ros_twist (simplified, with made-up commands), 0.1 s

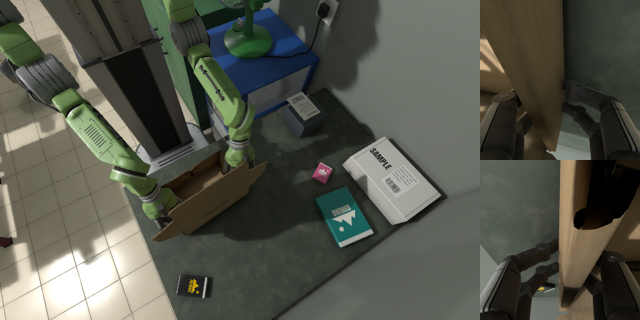R 516 -98 24, 45 9 -89, -13 99 3, 4, tips 19 -6 143, 18 14 143, -18 12 145, -18 -7 145. L 496 148 29, 38 -19 -90, 0 98 -21, 11, tips 18 9 144, 18 -19 145, -18 -17 145, -18 9 145. Base. Camera 726 -10 799, -35 23 -91, 51 86 2

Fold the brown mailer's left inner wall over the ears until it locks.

right_twist: {linear: {x: 0.000, y: 0.000, z: 0.000}, angular: {x: 0.00, y: 0.00, z: 0.00}}
right_gripper: {position: 0.000}
right_thumb: {thumb_x: 0.000, thumb_y: 0.000, thumb_z: 0.000}
right_index: {index_x: 0.000, index_y: 0.000, index_z: 0.000}
right_middle: {middle_x: 0.000, middle_y: 0.000, middle_z: 0.000}
right_ring: {ring_x: 0.000, ring_y: 0.000, ring_z: 0.000}
left_twist: {linear: {x: -0.002, y: 0.001, z: -0.040}, angular: {x: -0.51, y: -0.25, z: -0.25}}
left_gripper: {position: 0.000}
left_thumb: {thumb_x: 0.000, thumb_y: 0.000, thumb_z: 0.000}
left_index: {index_x: 0.000, index_y: -0.032, index_z: 0.038}
left_middle: {middle_x: 0.000, middle_y: -0.010, middle_z: 0.031}
left_ring: {ring_x: 0.000, ring_y: 0.000, ring_z: 0.000}
cmd_vel: {linear: {x: 0.000, y: 0.000}, angular: {z: 0.00}}
